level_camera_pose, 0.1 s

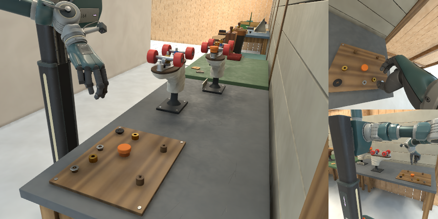R -188 246 674, 3 100 -2, 69 -4 -73, 31, tips 15 24 124, 24 70 125, 6 70 125, -10 40 66, -22 39 60. Base. Camera 1199, 2 40 92, 100 -5 0
R453561419503600498569496427031t500500500i500500500m500500500r500500500l500500500 B500500500

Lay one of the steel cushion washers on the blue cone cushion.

R453576419504600497569495427031
